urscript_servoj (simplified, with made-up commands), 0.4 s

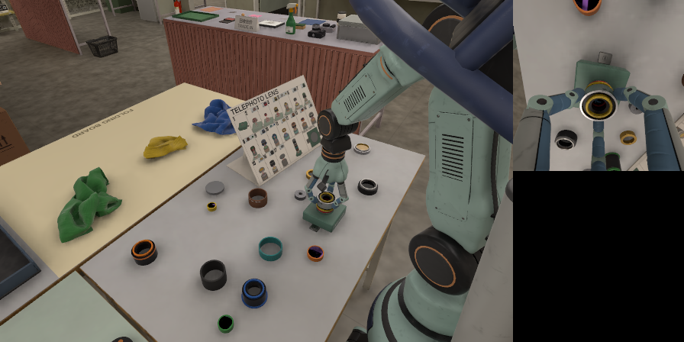R joints 25 2 132 5 38 -10, 288 -136 76, 0 0 -100, 95 -32 0, 49, tips 0 -31 146, 28 16 146, -29 17 146. Torso joints 270. Base. Camera 38 500 701, 49 -62 -62, -80 -60 -4
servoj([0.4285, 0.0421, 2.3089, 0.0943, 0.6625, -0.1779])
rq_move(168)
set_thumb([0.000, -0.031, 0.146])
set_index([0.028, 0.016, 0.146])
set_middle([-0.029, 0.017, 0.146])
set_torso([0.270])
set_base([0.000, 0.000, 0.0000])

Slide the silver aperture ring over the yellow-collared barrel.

servoj([0.4266, 0.0650, 2.3179, 0.0980, 0.6306, -0.1808])
rq_move(194)
set_thumb([0.000, -0.017, 0.141])
set_index([0.009, 0.005, 0.138])
set_middle([-0.011, 0.006, 0.138])
